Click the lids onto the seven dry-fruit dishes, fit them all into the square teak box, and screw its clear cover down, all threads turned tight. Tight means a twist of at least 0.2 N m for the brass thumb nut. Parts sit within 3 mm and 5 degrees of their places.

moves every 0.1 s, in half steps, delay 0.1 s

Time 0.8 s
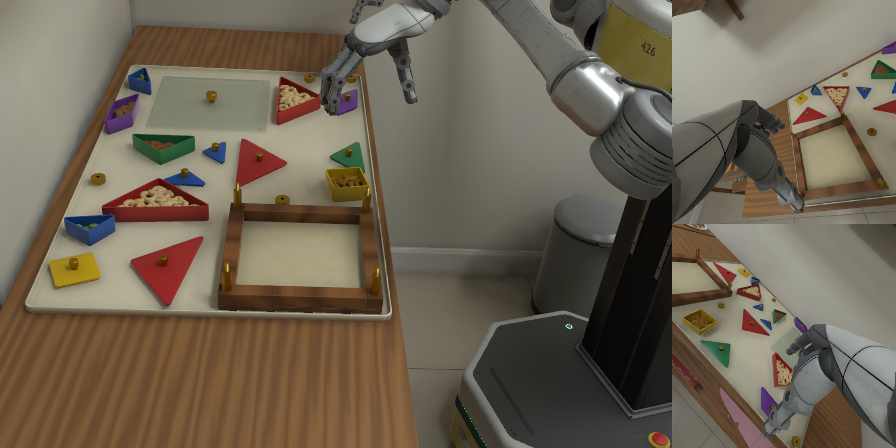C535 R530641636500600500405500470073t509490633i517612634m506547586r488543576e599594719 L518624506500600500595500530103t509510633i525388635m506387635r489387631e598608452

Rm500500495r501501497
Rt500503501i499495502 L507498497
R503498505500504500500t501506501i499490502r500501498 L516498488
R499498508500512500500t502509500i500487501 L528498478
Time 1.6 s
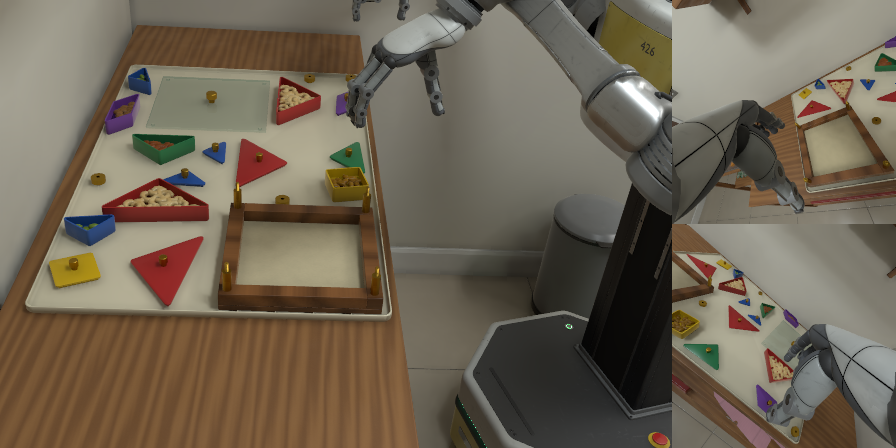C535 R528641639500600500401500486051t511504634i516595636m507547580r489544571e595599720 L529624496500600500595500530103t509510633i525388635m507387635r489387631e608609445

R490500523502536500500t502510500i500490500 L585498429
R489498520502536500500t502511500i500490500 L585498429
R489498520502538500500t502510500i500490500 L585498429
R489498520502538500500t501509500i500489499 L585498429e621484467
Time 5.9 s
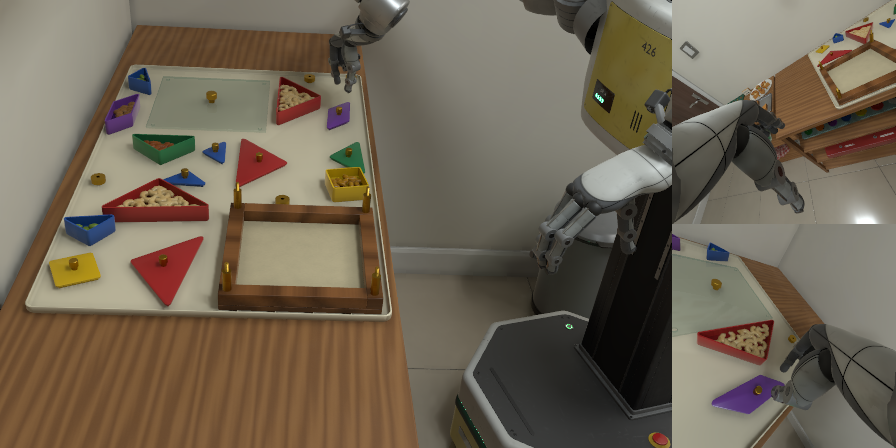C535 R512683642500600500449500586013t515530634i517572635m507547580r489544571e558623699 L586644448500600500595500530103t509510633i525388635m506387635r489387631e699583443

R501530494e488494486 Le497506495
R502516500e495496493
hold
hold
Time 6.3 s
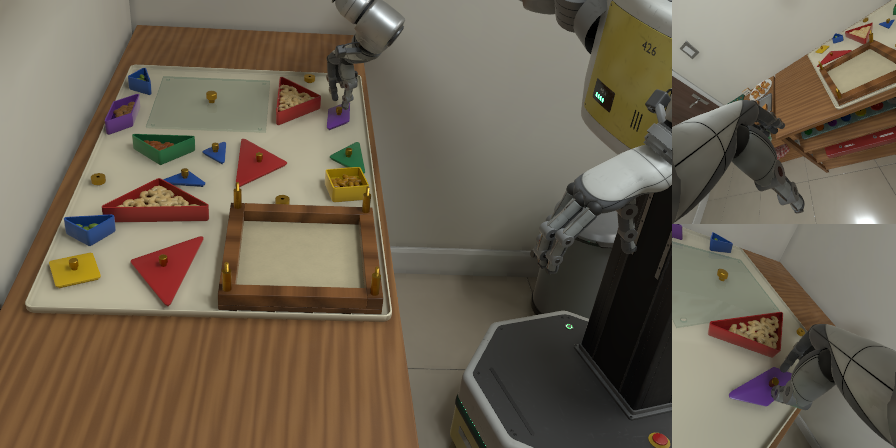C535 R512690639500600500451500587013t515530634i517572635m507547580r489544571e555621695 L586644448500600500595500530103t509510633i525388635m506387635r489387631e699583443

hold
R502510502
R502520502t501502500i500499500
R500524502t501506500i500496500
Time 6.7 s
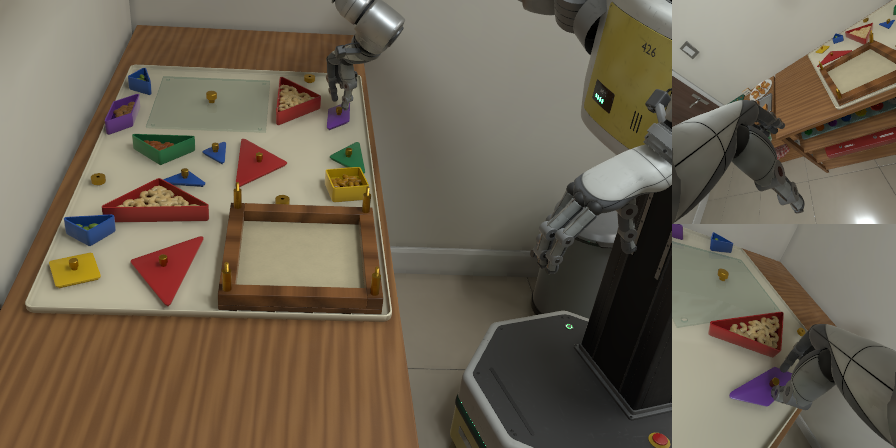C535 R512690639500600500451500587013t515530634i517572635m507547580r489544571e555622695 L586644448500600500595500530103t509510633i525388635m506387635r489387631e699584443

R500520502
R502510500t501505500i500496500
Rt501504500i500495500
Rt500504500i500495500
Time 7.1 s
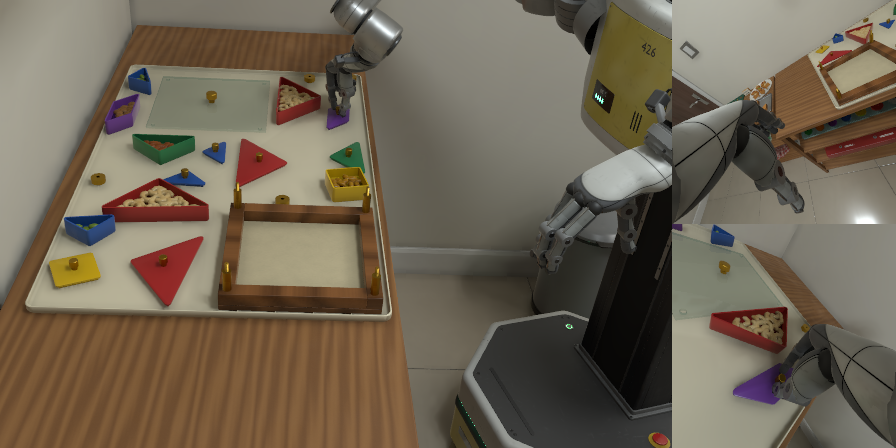C535 R511695639500600500451500587006t516535634i517568635m507547580r489544571e554624695 L586644448500600500595500530103t509510633i525388635m506387635r489387631e699584443

Rt501504500i501495500
Rt500501500i500498500
Rt500506498i501494498m500500499r500500499
R502496502t501511496i502488496m500500496r500500497
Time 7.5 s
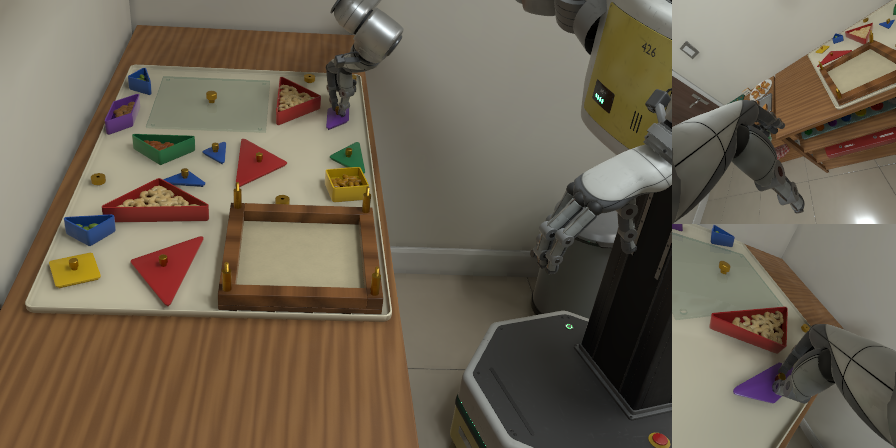C535 R512695639500600500451500587002t516538635i517565636m507547580r489544571e554624695 L586644448500600500595500530103t509510633i525388635m506387635r489387631e699584443

R502490502t501514495i502486495
R502482500t501514495m500500497r500500497
R502480500t501514495i502486495m500500497r500500497
R502486500t501514496m500500497r500500497
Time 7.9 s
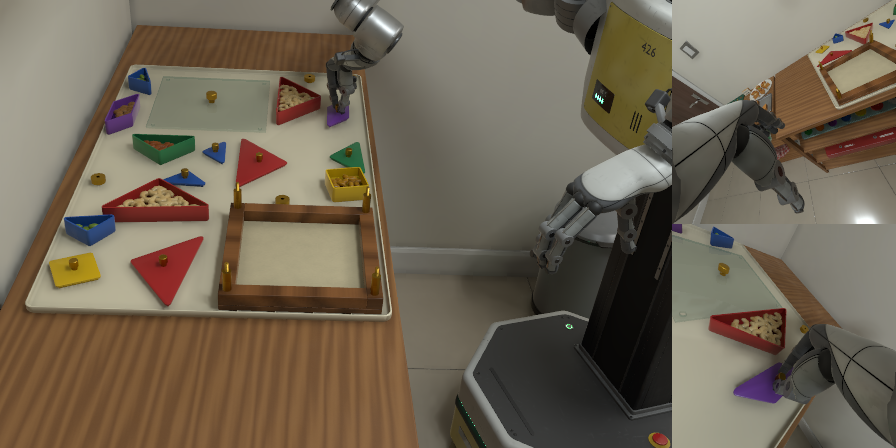C535 R512693640500600500451500587000t517539634i517564635m507547576r489544568e555623695 L586644448500600500595500530103t509510633i525388635m506387635r489387631e699584443

Rt501514496m500500497r500500497
Rt501514496m500500497r500501497
Rt501514495m500500497r500501497
Rt501514495m500500497r500501497
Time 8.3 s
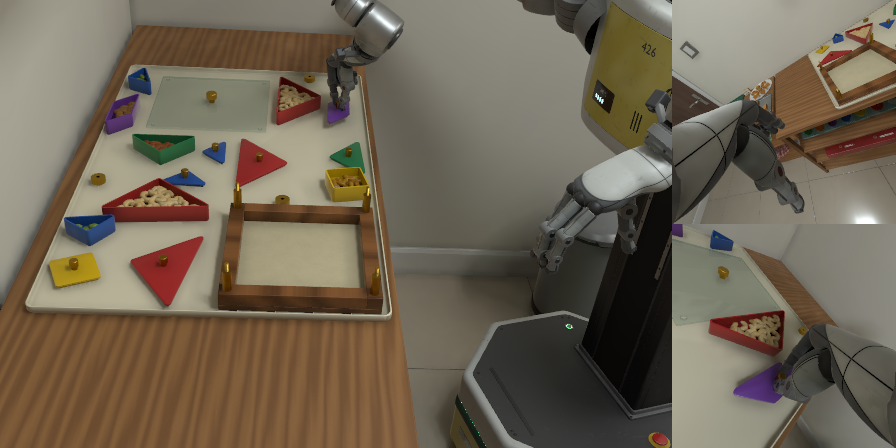C535 R512691639500600500451500587000t517539634i517564635m507547573r489544564e555622695 L586644448500600500595500530103t509510633i525388635m506387635r489387631e699584443

Rt501514495m500500497
R502490500t501514495m500500497r500501498
R502474500t501514495m500501498
R502452502t501513495m500501498r500502499e502470500
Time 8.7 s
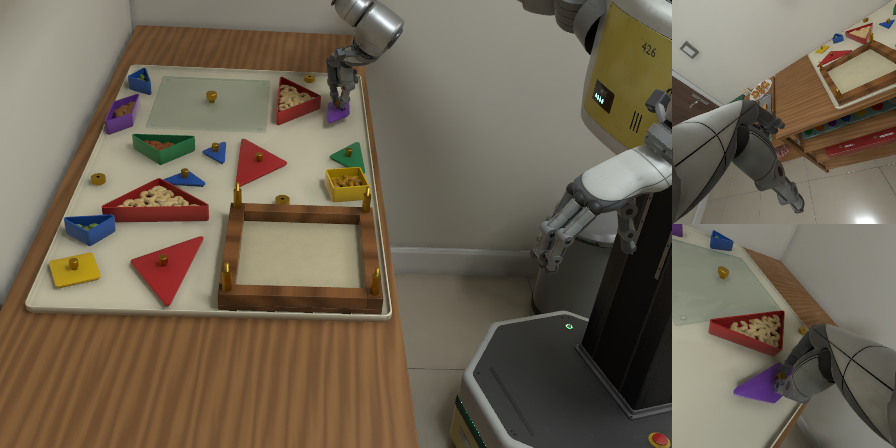C535 R512691639500600500451500587000t517539634i517564635m507548569r489545561e555622695 L586644448500600500595500530103t509510633i525388635m506387635r489387631e699584443

R502430500t501513496e503446496
R502422500t501514496e505434495
R502422500t501514496e507442495
R500434500t501514495e505452493
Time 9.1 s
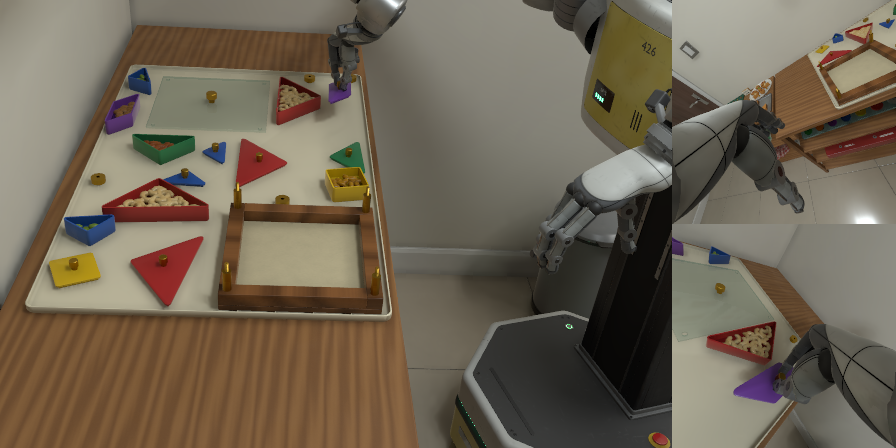C535 R512678639500600500451500587001t517539634i517563635m507549567r489547560e556611695 L586644448500600500595500530103t509510633i525388635m506387635r489387631e699583443

R502454502t501514495e505466495
R502474502t501514495e503482496
R502488502t501514495
Rt501514495
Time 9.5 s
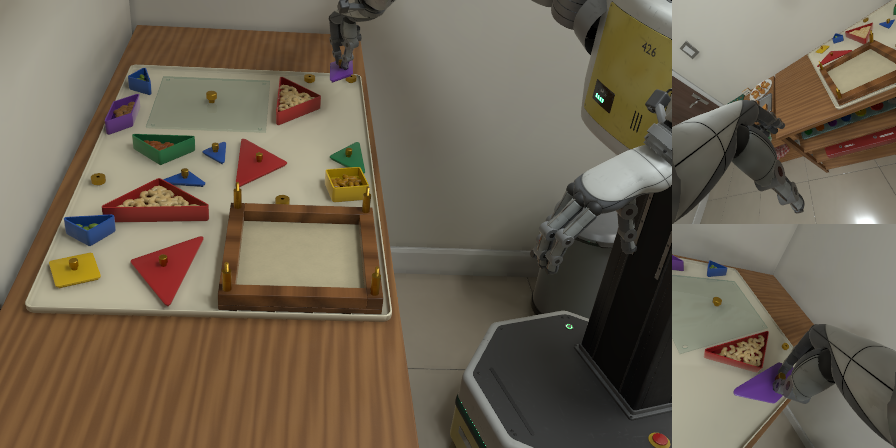C535 R512667640500600500451500587001t517539634i517564635m507549567r489547560e558603695 L586644448500600500595500530103t509510633i525388635m506387635r489387631e699584443

Rt501514495
R502500500t501513496
Rt501513496
Rt501514496
R502500500t501514495
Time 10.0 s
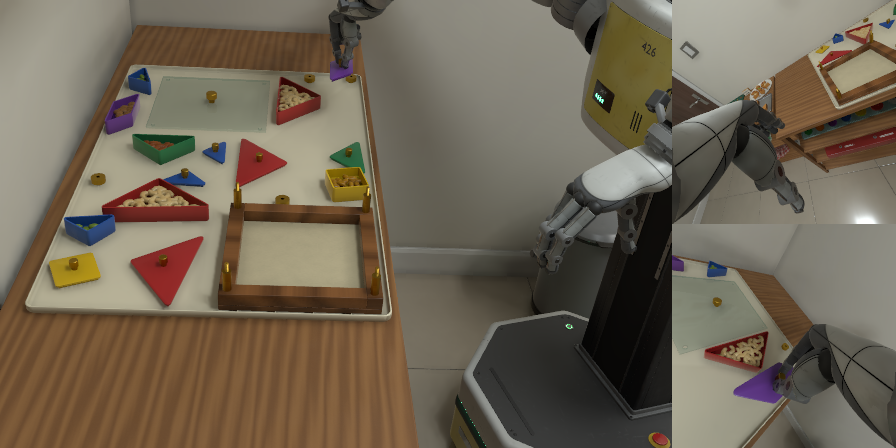C535 R512667640500600500451500587001t517539634i517563635m507549567r489547560e558603695 L586644448500600500595500530103t509510633i525388635m506387635r489387631e699584443

Rt501514495
Rt501514495
Rt501514495
Rt501514495
Rt501513496
Rt501513496 B505501502
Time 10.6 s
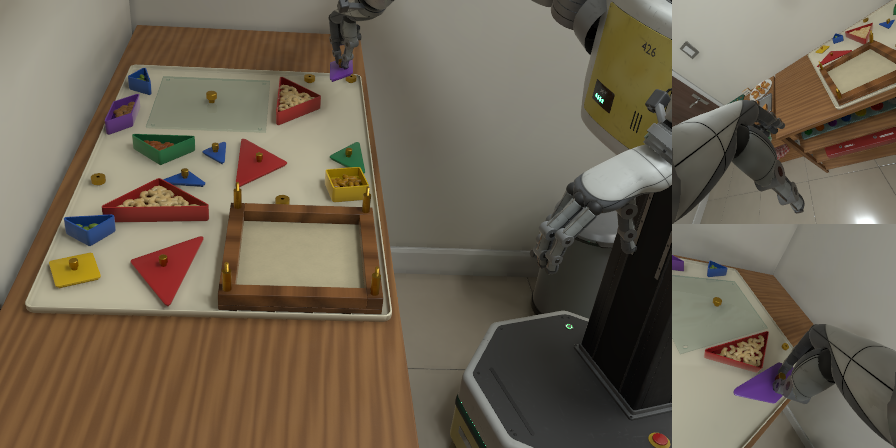C535 R512667639500600500451500587001t517539634i517564635m507549567r489547560e558603695 L586644448500600500595500530103t509510633i525388635m506387635r489387631e699584443

Rt501514496 B515503505
Rt501514495 B526505509
Rt501514495 B535507512
Rt501514495 B543509515
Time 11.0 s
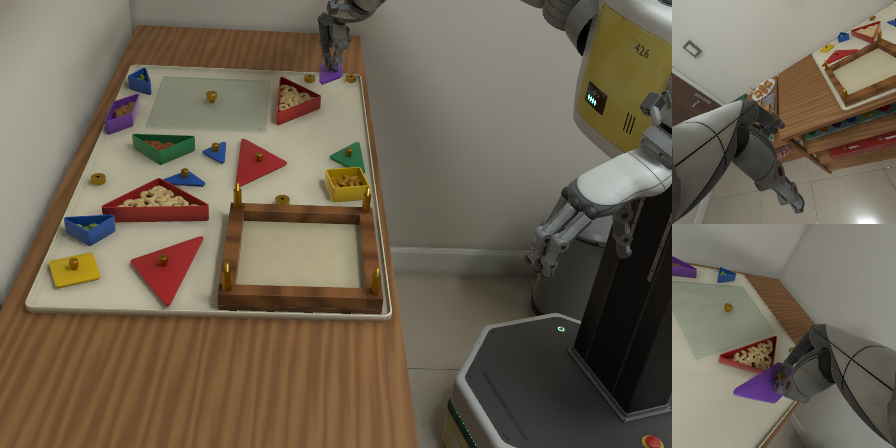C535 R504667633500600500449500586001t517539634i517564635m507549567r489547560e551604690 L582643443500600500595500532103t509510633i525388635m506387635r489387631e695584440

Rt501514495 B549511517
Rt501513496 B553511518
Rt501513496 B555512519
Rt501513496 B556512519
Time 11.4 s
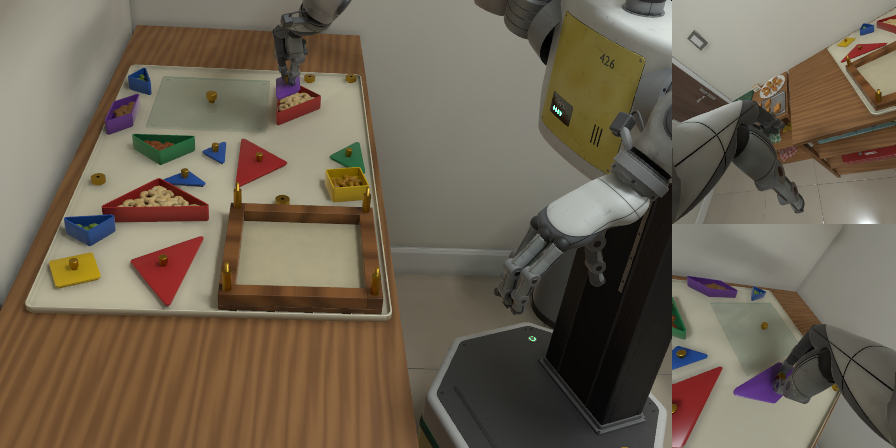C535 R482667613500600500445500583001t517539634i517564635m507549567r489547560e527603674 L570644427500600500593500537103t509510633i525388635m506387635r489387631e684584431

Rt501514495 B553511518
Rt501514495 B549510517
Rt501514495 B543509515
Rt501513496 B536507512
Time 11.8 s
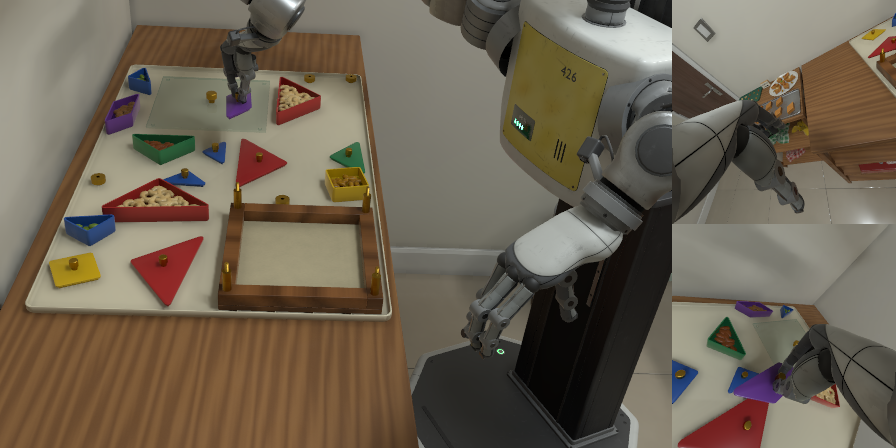C535 R460667591500600500440500580001t517539634i517564635m507549567r489547560e502603654 L558644410500600500591500542103t509510633i525388635m506387635r489387631e673584421

Rt501513496 B527505509
Rt501514496 B516503506
Rt501514495
Rt501514495
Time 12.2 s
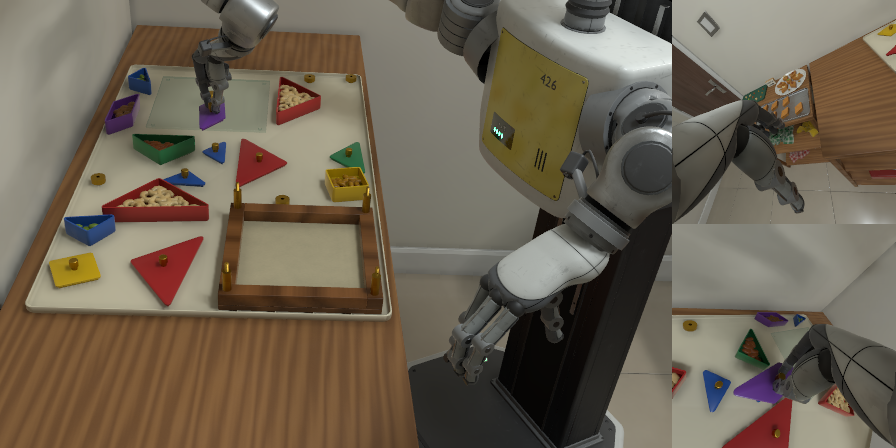C535 R451667581500600500438500579001t517539634i517563635m507549567r489547560e489603643 L553644403500600500590500544103t509510633i525388635m506387635r489387631e667583415

Rt501514495
Rt501513496
Rt501513496
Rt501514496
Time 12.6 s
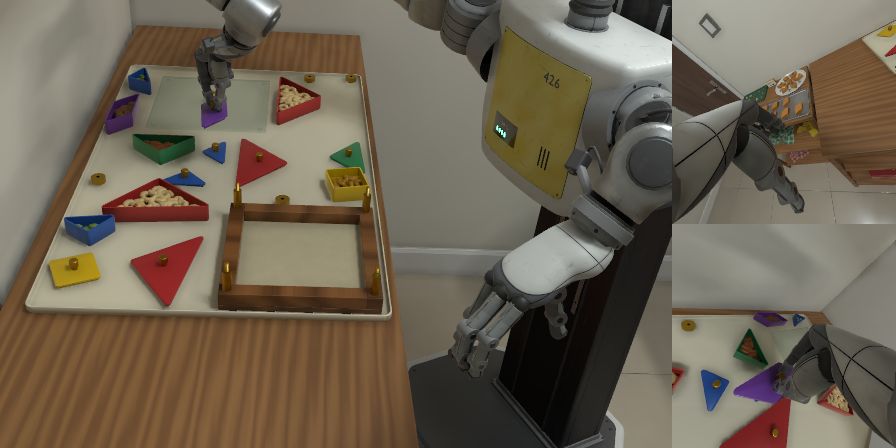C535 R452667581500600500438500579001t517539634i517563635m507549567r489547560e489603643 L554644404500600500590500544103t509510633i525388635m506387635r489387631e666583415

Rt501514495
Rt501514495
Rt501514495
Rt501513495
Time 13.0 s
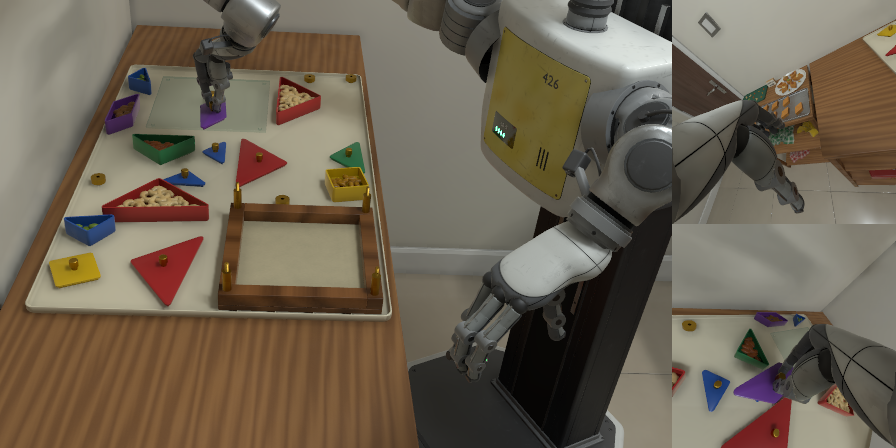C535 R451667581500600500438500579001t517539634i517564635m507549567r489547560e489603643 L554644403500600500590500544103t509510633i525388635m506387635r489387631e666584415

R497498504t501513496
R488498512t501514496
R474498524500502500500t501514496
R453498539500504500500t501514495
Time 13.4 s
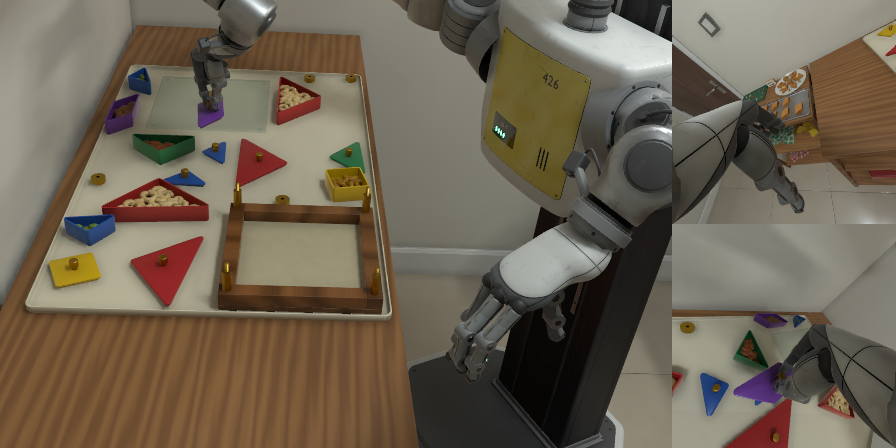C535 R449667583500600500439500579001t517539634i517563635m507549567r489547560e489603644 L554644403500600500590500544103t509510633i525388635m506387635r489387631e666584415

R437498550500504502500t501514495
R428500557500504502500t501514495
R423500562502506502500t501513495
R421498564502506502500t501513495
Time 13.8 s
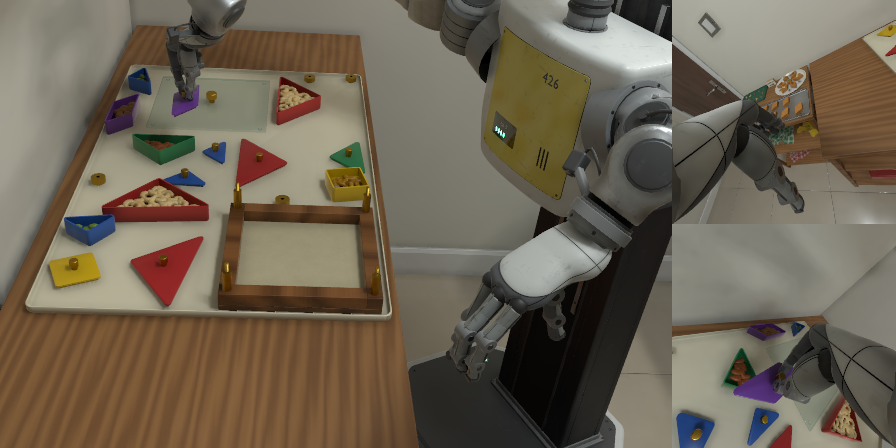C535 R435667594500600500441500581001t517539634i517564635m507549567r489547560e492604647 L554644403500600500590500544103t509510633i525388635m506387635r489387631e666584415

R421498562502506502500t501514496
R421500562t501514496
R426504559501504504500t501514496
R430510555501506504500t501514495
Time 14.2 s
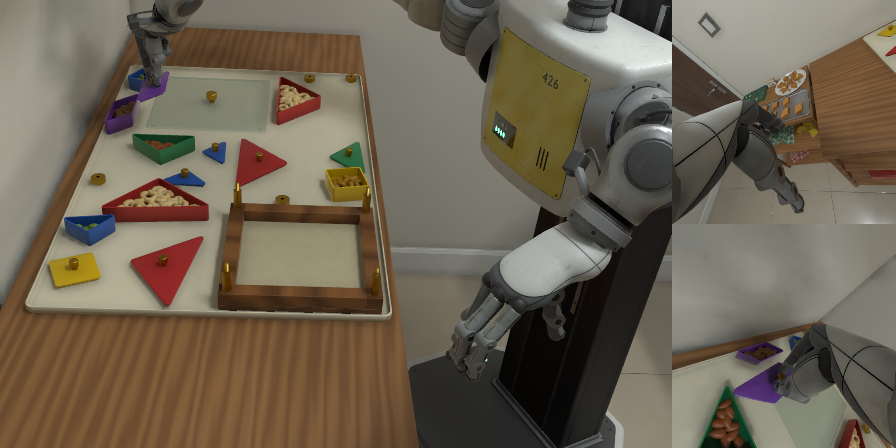C535 R417667607500600501445499583001t517539634i517563635m507549567r489547560e492605648 L554644403500600500590500544103t509510633i525388635m506387635r489387631e666584415

R435514552t501514495
R442522547502504502500t501514495
R451530541t501513496
R463538530499502504500t500513496
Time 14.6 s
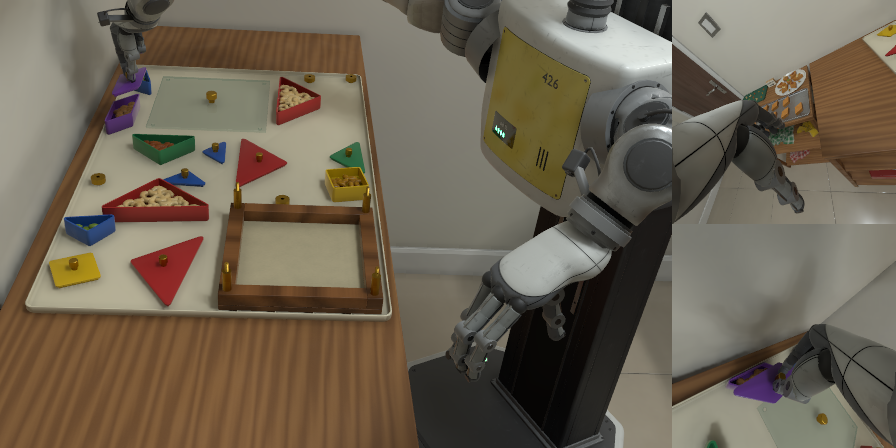C535 R403672618500600502448498585001t517539634i517564635m507549567r489547560e489608645 L554644403500600500590500544103t509510633i525388635m506387635r489387631e666584415

R472542520499502504500t500513496
R486538512t501514495
R495528503t501514495
R502514500t501514495
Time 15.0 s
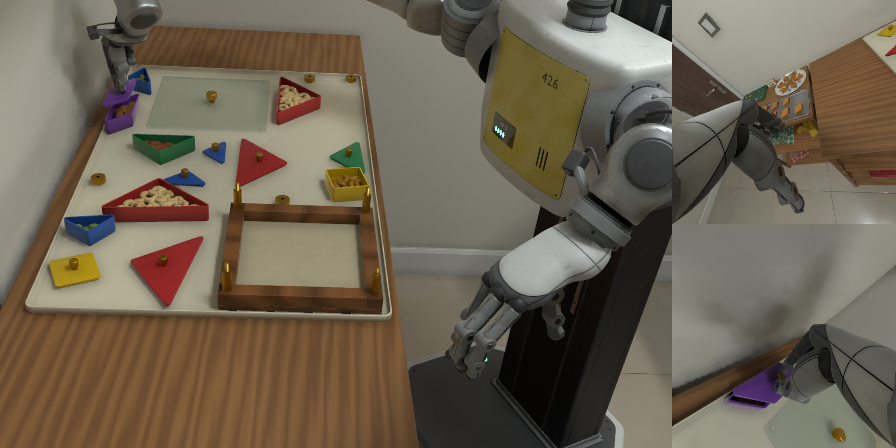C535 R398681622499600501449498586001t517539634i517563635m507549567r489547560e486613643 L554644404500600500590500544103t509510633i525388635m506387635r489387631e666584415

Rt500513496
Rt500513496
Rt500513496
Rt500514495
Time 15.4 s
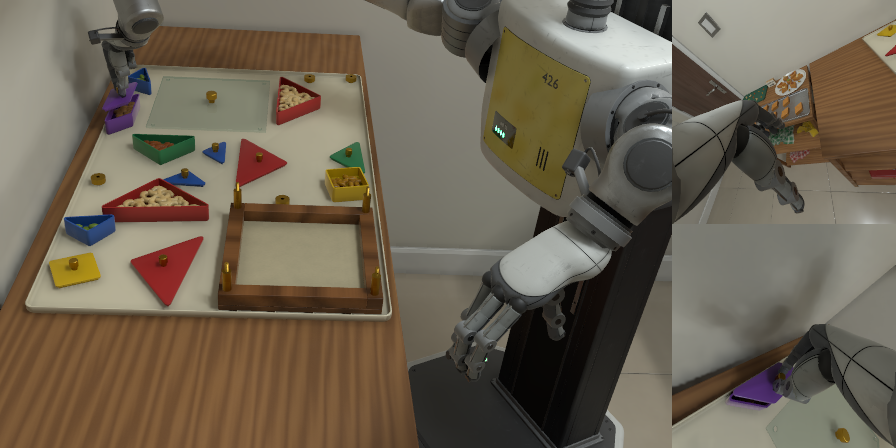C535 R398682622499600502448498586001t517539634i517563635m507549567r489547560e486614643 L554644403500600500590500544103t509510633i525388635m506387635r489387631e666584415

Rt500514495
R502496500t500514495
R502494500t500514496
Rt500514496
Rt500514496
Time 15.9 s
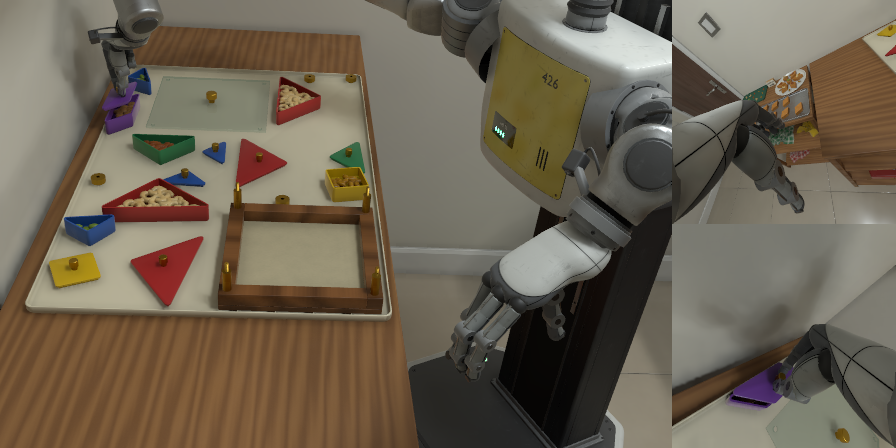C535 R398682622498600502448498586001t517539634i517563635m507549567r489547560e486614643 L554644403500600500590500544103t509510633i525388635m506387635r489387631e666584415

Rt500514495
Rt500514495
R504502501t500514495
R504508501t500514495
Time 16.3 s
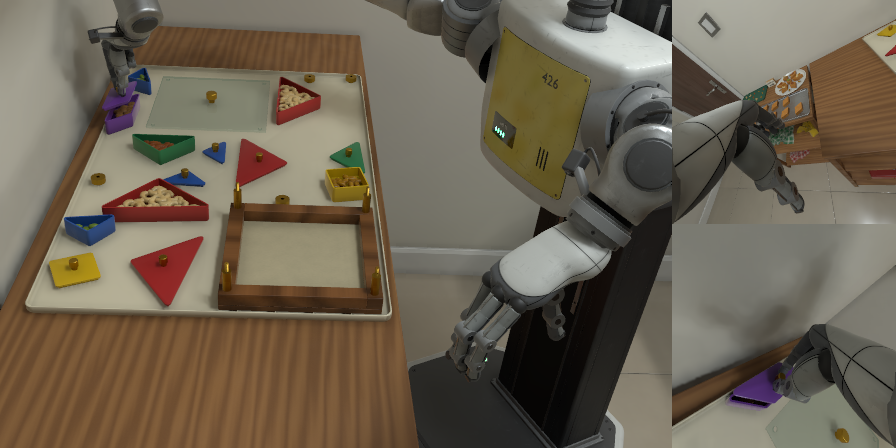C535 R398681622498600502448498586001t517539634i517564635m507549567r489547560e486614643 L554644403500600500590500544103t509510633i525388635m506387635r489387631e666584415

R504510501t500514495
R504512501t500513495
R506514501500502500500t500513495
R504514501t500514495
